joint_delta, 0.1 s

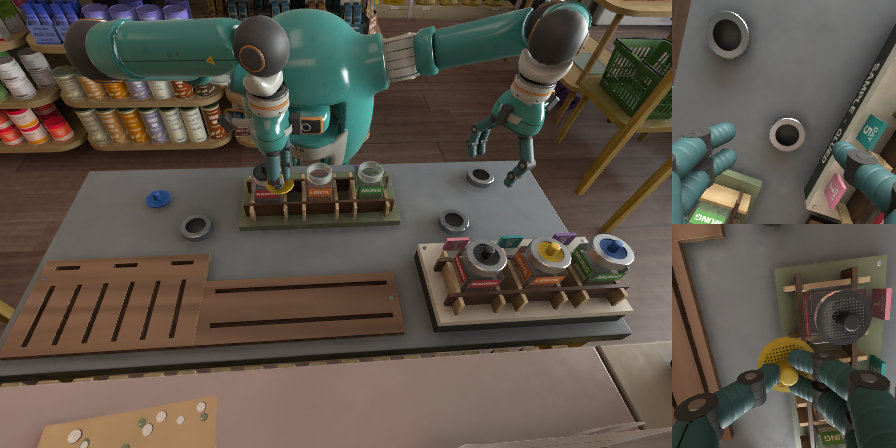R joints 133 55 -77 93 117 -99 -105, 463 -76 150, -1 0 -100, -100 8 1, 5, tips 0 -11 145, 12 11 146, -12 11 146. L joints 137 91 -91 100 -65 103 57, 453 336 154, 0 -1 -100, 95 32 0, 77, tips 0 48 145, 12 -47 147, -12 -47 147. Torso joints 419. Base. Camera 941 -35 595, -63 9 -77, 10 99 4

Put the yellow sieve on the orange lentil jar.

R527456506510528509578495t500507497i500493497m500494498 L500500500500500499500501t500500500i500499500m500499500
